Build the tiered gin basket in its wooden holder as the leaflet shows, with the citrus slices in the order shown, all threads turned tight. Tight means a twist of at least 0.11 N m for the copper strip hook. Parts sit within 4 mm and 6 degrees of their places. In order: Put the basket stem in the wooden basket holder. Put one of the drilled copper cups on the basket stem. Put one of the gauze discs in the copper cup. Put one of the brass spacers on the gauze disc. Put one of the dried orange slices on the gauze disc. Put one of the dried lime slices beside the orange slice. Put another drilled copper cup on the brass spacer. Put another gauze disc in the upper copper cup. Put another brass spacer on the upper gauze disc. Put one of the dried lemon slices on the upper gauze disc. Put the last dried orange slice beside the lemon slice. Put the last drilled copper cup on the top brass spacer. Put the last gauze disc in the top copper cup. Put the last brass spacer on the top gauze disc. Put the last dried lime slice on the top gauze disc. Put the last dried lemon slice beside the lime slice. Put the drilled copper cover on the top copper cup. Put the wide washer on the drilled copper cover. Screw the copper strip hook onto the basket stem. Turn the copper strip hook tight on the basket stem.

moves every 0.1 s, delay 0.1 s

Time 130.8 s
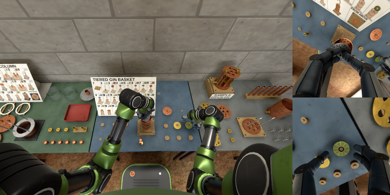C558 R578717333501600499587499451060t500460646i512538647m488538646e558658245 L502675330498600499590502543003t500511645i512491647m488490647e452657253 E500558

L502505501
L500508500
L500510499
L499515499
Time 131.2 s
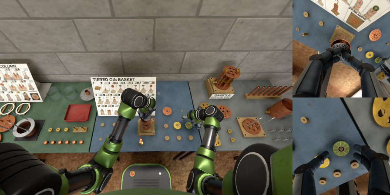C558 R578717333501600499587499451060t500460646i512538647m488538646e558658245 L504677331498600499590502543003t500511645i512491647m488490647e452657255 E500558

L499519499
L499516499
hold
hold
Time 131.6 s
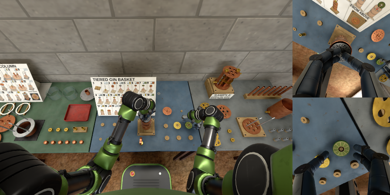C558 R578717333501600499587499451060t500460646i512538647m488538646e558658245 L503682331498600499590502543003t500511645i512491647m488490647e451657253 E500558

hold
hold
L500499499t500497499i500503499m500503499
L500498499t500499500i500501500m500501500
Lt500501500i500499500m500499500
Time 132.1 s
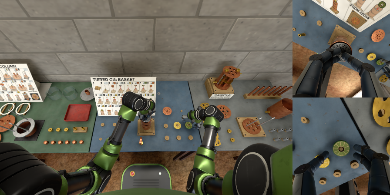C558 R578717333501600499587499451060t500460646i512538647m488538646e558658245 L504682331498600499590502543003t500511645i512491647m488490647e451657252 E500558

L499496499t500502500i500498500m500498500
L497488499500499500500t500503500i500497500m500497500
L492479498500498500500t500504500i500495500m500495500
L478476495500494501500t500505500i500494500m500494500
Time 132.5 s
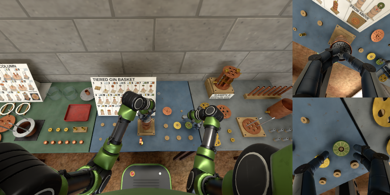C558 R578717333501600499587499451060t500460646i512538647m488538646e558658245 L503680331498600499590502543009t500514645i512488647m488488647e451657253 E500558

L464482491500490501500
L455502486500488501500
L452522482499488501500
L452537479499488501500
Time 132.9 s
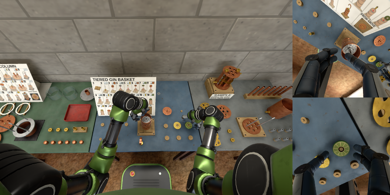C558 R578717333501600499587499451060t500460646i512538647m488538646e558658245 L492677328498600499585503552018t500518645i512483647m488483647e449657249 E500558

L453543478499488501500
L453546477500488501500t500501500
L454547477500489502500
L454547477500489502500
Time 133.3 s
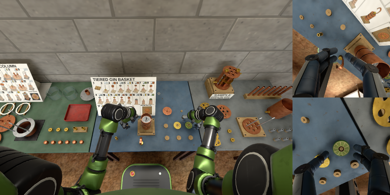C558 R578717333501600499587499451060t500460646i512538647m488538646e558658246 L477691322498600497577504563019t500518645i512483647m488483647e444657233 E500558

L455546477500489502500
L455545478500489501500
L458542479500489501500
L465535482500491501500
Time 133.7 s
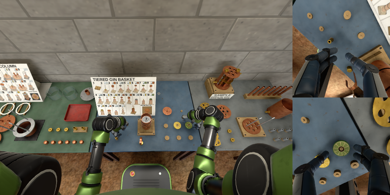C558 R578717333501600499587499451060t500460646i512538647m488538646e558658246 L462706315497600496569505572019t500519645i512483647m488483647e445654220 E500558

L474527486500493501500
L484516491
L492508495
hold
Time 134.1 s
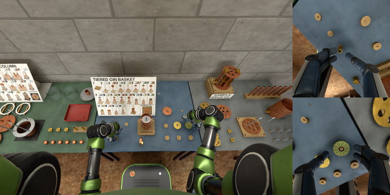C558 R578717333501600499587499451060t500460646i512538647m488538646e558658246 L454714311497600496563505577019t500519645i512483647m488483647e450652214 E500558

hold
hold
L500504499t500497500i500503499m500503499
L500508500t500498499
L500512500t500498500m500503500
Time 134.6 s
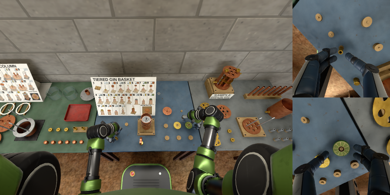C558 R578717333501600499587499451060t500460646i512538647m488538646e558658246 L454715311496600496563506577019t500519645i512483647m488483647e450652213 E500558

L500513500501500500500t500498500i500502500m500502500
L500512500i500501500m500501500
L500510499i500502500m500502500
Li500499500m500499500
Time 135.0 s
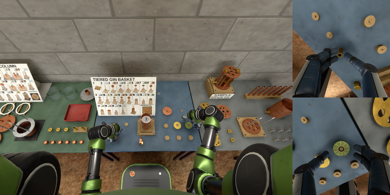C558 R578717333501600499587499451060t500460646i512538647m488538646e558658246 L454719311496600496563505577013t500516645i512486646m488486646e450652214 E500558

Li500499500m500499500
Lm500499500
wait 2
Lt500496500i500504500m500505500
hold
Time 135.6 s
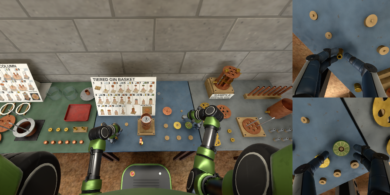C558 R578717333501600499587499451060t500460646i512538647m488538646e558658246 L454721311496600496563505577013t500515645i512485646m488485646e450652214 E500558

Lt500496500i500504500
Lt500496500i500505500m500505500
Lt500501500i500499500m500505500
Li500499500m500505500
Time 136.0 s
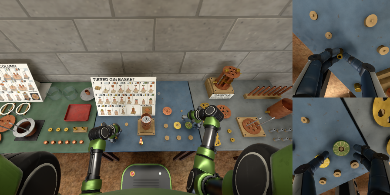C558 R578717333501600499587499451060t500460646i512538647m488538646e558658246 L454721311496600496563505577005t500511645i512489647m488490647e450652214 E500558

Lt500497499i500503499m500502499
Lt500493498i500506498m500503498
L500494499t500495499i500504499
L500482499t500495499i500504499
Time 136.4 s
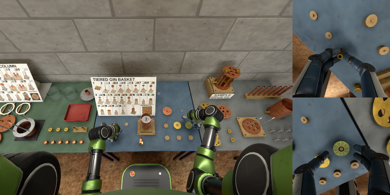C558 R578717333501600499587499451060t500460646i512538647m488538646e558658246 L454721311496600496563505577004t500511645i512489647m488492647e450652214 E500558

L504467496500502500500
L511454491500505500500t500495498
L521447490500508500500
L531445493500511500500i500505498
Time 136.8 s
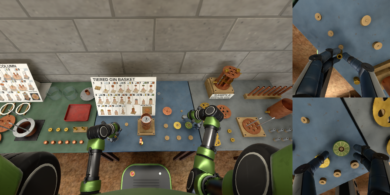C558 R578717333501600499587499451060t500460646i512538647m488538646e558658246 L455712310496600497565505576003t500510646i512490647m488492647e449651212 E500558

L540448501500512500500t500495498m500504498
L547453512500513500500m500505498
L551458521499512500500
L554461527499512500500i500505498
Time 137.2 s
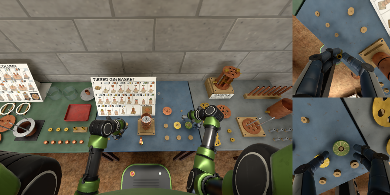C558 R578717333501600499587499451060t500460646i512538647m488538646e558658246 L467695310495600498574505567002t500510645i512490647m488492646e443652215 E500558

L555463529499512499500
L555464529500512499500
L554464528500512499500
L552465527500512499500
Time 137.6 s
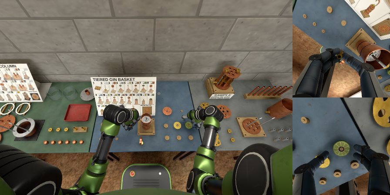C558 R578717333501600499587498451060t500460646i512538647m488538646e558658246 L484683319495600498582506556002t500510645i512490647m488492646e444657235 E500558

L546469524500511499500
L537475519500509499500
L525483513
L513490506500503500500
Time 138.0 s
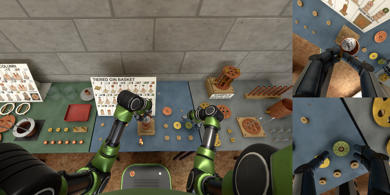C558 R578717333501600499587499451060t500460646i512538647m488538646e558658245 L500673327495600498589505546002t500510645i512490647m488492646e451657253 E500558

hold
hold
hold
hold
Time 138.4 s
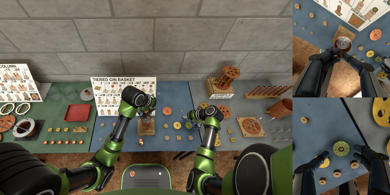C558 R578717333501600499587499451060t500460646i512538647m488538646e558658245 L503671329495600498590506543002t500510645i512490647m488492646e454657257 E500558

R499504500t500502500i500499500m500499500 L501502502
R499508499t500507499i500495500m500495500 L502503504501500501500
R499512499t500502500i500498500m500498501 L502504504
R499513499t500508499i500493499m500493500 L502503503
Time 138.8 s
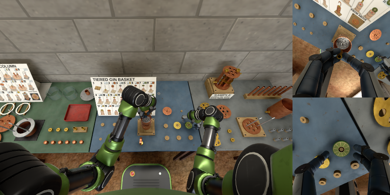C558 R578718333501600499587499451057t500463645i512537647m488536646e558658246 L503671330495600498590506543002t500510645i512490647m488492646e454657257 E500558

R499512499t500499500i500499500m500501500 L501504501
R499509499501500500500i500501500m500501500 L500506500
R499506499 L499508499
L499510499
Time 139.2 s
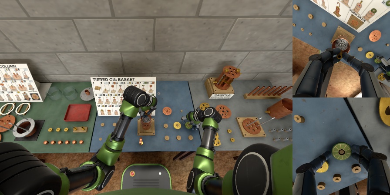C558 R577722333501600499587499451052t500465645i512534646m488534646e558658246 L504673331494600499590506543002t500510645i512490647m488492646e454657257 E500558

L499515499
L500519499
L499516499
hold
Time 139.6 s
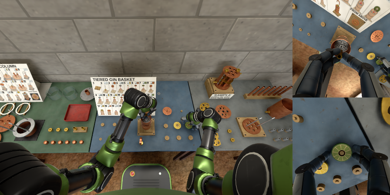C558 R577723333501600500587499451054t500464645i512535646m488535647e558658246 L504677331494600499590506543002t500510645i512490647m488492646e453657255 E500558

hold
hold
hold
L500506499500500501500
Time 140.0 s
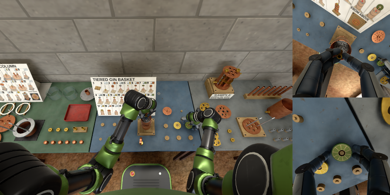C558 R577723333501600500587499451054t500464645i512535646m488535647e558658245 L504680331494600499590506543002t500510645i512490647m488492646e453657254 E500558

L500512499
L500516499
L499515498
L499510498
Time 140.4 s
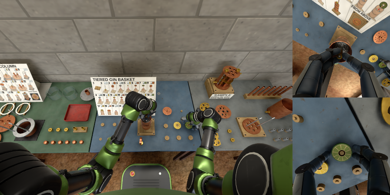C558 R577723333501600500587499451054t500464645i512535646m488535647e558658245 L504683331493600499590507543002t500510645i512490647m488492646e452657254 E500558

hold
hold
hold
hold
Rt500505500i500495500m500495500 Lt500496498i500504499m500503499
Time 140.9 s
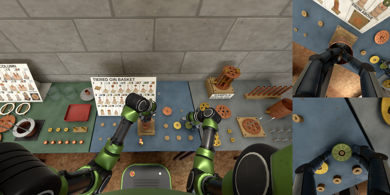C558 R577723333501600500587499451054t500464645i512535646m488535647e558658246 L504685331493600499590507543002t500510645i512490647m488492646e452657253 E500558

Lt500501499i500499499m500498499
Rt500505500i500495500m500495500 Lt500507500i500494500m500493500
Rt500505500i500495500m500495500 Lt500508500i500493500m500491500
Rt500501500i500499500m500499500 Lt500507501i500493501m500492501
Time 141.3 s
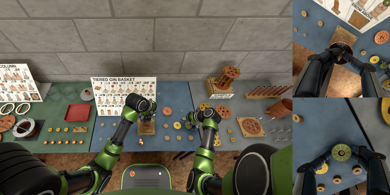C558 R577723333501600500587499451046t500468645i512532646m488531647e558658246 L504685331493600499590507543009t500514645i512487646m488488646e452657253 E500558

Rt500504499i500497499m500497499 Li500496500m500496500
Rt500507499i500495499m500495499 Li500499500
hold
R500493499t500507499m500495499 L500494500500499500500
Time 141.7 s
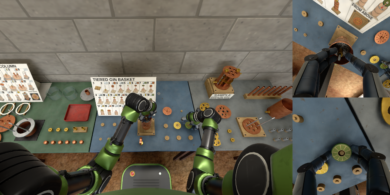C558 R577723333501600500587499451045t500469645i512531646m488530647e558658246 L504685331493600499590507543019t500518646i512482647m488482646e452657253 E500558

R499481499m500494499 L500484500499498498500
R491469498i500494499 L499476500496496495500
R477460497 L498473500493492491500
R463455495500499500500 L496475500490489488500
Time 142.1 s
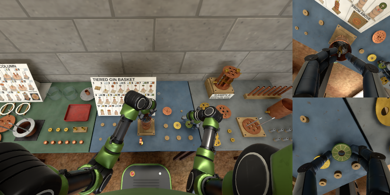C558 R576717333501600500587499451044t500469645i512531646m488530647e558658245 L504680331496600497589505546019t500519646i512483647m488482646e452657254 E500558

R453453494500498500500 L494480501488487486500
R448453493 L491486502488487484500
R446453493500498501500 L487494503488487484500
R445454493500498501500 L484501505488486484500
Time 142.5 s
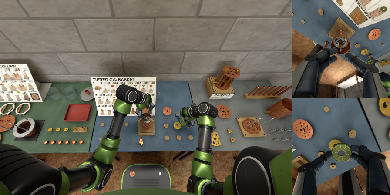C558 R561702331502600500588498453044t500469645i512531646m488530647e557657240 L503674331513598485582498558019t500519646i512483647m488482646e452657257 E500558

R445454493500498501500 L480507505487486484500
R445454493499498501500 L479511506487486484500
R445454493499498501500 L478513506487486484500
R444455493500498501500 L478515506488486484500
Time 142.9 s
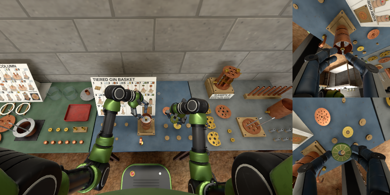C558 R544687329502600500589498455044t500469645i512531646m488530647e558657239 L497677333534591474571493570019t500519646i512483647m488482646e450657256 E500558

R443457492500498501500 L479516506488486484500
R441466492500498501500 L480517505488487485500
R439478492500498500500 L481518505488487485500
R443492492500498500500 L481518505488486485500
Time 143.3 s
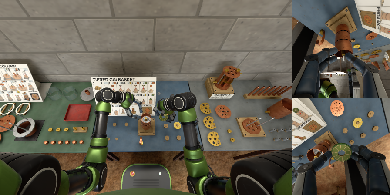C558 R525675327502600500590498457044t500469645i512531646m488530647e559657244 L491682335553579469558493581019t500519646i512483647m488482646e448657254 E500558

R453502493500498501500 L481519505488486484500
R468507495 L482518504488486484500
R482505497 L483518504488487485500
L485516503489488487500
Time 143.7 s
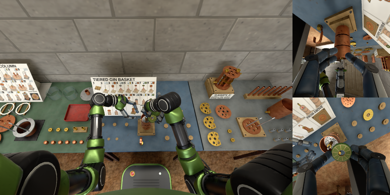C558 R511675325502600500591498458044t500469645i512531646m488530647e558657248 L485687337571563469543496590019t500519646i512483647m488482646e448657253 E500558

L488513502492491490500
L492508501495493493500
L496504500
hold
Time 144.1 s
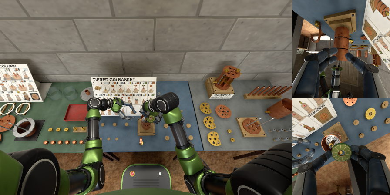C558 R509675325501600500591499458044t500469645i512531646m488530647e557657248 L482691338581551471534500594019t500519646i512483647m488482646e447657253 E500558

L500500499499500500500
hold
hold
R496501503 Lt500504500i500496500m500496500
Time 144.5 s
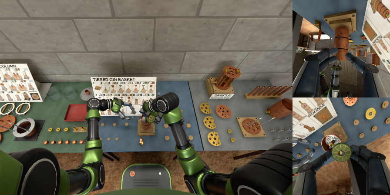C558 R509675325501600500591499458044t500469645i512531646m488530647e557657248 L481691338581550471533500594019t500519646i512483647m488482646e447657253 E500558

R491502507499500501500 Lt500512500i500487500m500487500
R486504511 Lt500520500i500480500m500480500
R484504512499500501500 Lt500525500i500475500m500475500
R486503510499500501500 Lt500522500i500478500m500478500
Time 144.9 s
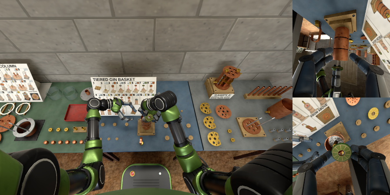C558 R506676328500600499591499458044t500469645i512531646m488530647e556657250 L481691338581551471533501594049t500534646i512468647m488468647e447657253 E500558

R490503507
R494508503
R498514501
R500518499
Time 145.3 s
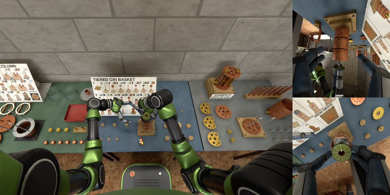C558 R503678330500600498591499458044t500469645i512531646m488530647e555657254 L482692338581551471533501594084t500551646i512451647m488450647e447657253 E500558

R501517499
R501512499
hold
R500503499
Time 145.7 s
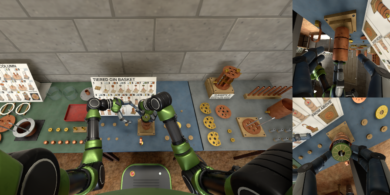C558 R503683331500600498591499458044t500469645i512531646m488530647e555657252 L481691338581551471533501594085t500552646i512450647m488450647e447657253 E500558

R500501499
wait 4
L501500499
hold
hold
Rt500503500i500497500m500497500 L501499499
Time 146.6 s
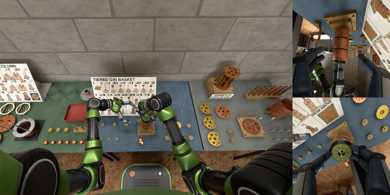C558 R503684331500600498591499458044t500469645i512531646m488530647e555657252 L482692338581551471533501594085t500552646i512450647m488450647e447657253 E500558

Rt500501500i500499500m500499500
Rt500499500i500502500m500502500
Rt500497500i500503500m500503500
Rt500496500i500504500m500504500
Rt500493500i500507500m500507500
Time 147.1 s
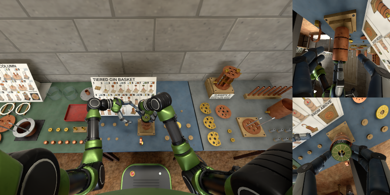C558 R503684331500600498591499458048t500467646i512533646m488532647e555657252 L482692338581551471533501594085t500552646i512450647m488450647e447657253 E500558

Rt500495500
Ri500503500
hold
hold
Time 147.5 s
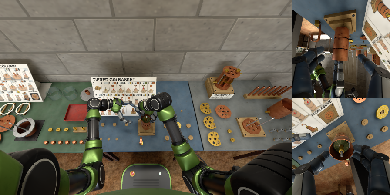C558 R503684331500600498591499458060t500461646i512539646m488538647e555657252 L482691338581551471533501594085t500552646i512450647m488450647e447657253 E500558

R502495502
R504488507
R511486518
R521493531
R533506533
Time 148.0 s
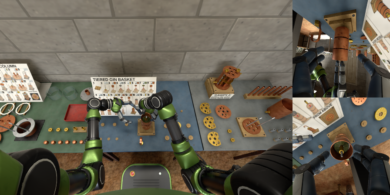C558 R504681333500600498591500458060t500461646i512539646m488538647e555657254 L482691338581551471533501594085t500552646i512450647m488450647e447657253 E500558

R545520524
R552531509
R555538496501499499500
R555540489
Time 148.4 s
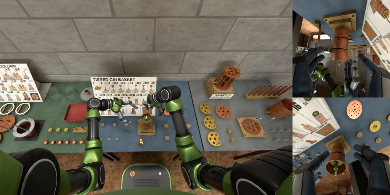C558 R515684341499600498591500458060t500461646i512539646m488538647e556657256 L482692338581550471533501594085t500552646i512450647m488450647e447657252 E500558

R555541486
R554541486501500499500
R554542486
R553541486
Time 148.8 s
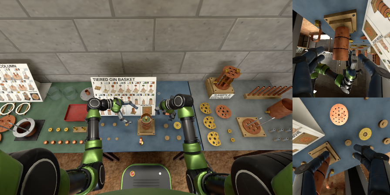C558 R535699338500600498591499459060t500461646i512539646m488539647e558658247 L482691338581551471533501594085t500552646i512450647m488450647e446657253 E500558

R552540486501500499500
R546535487
R537528489
R525518492
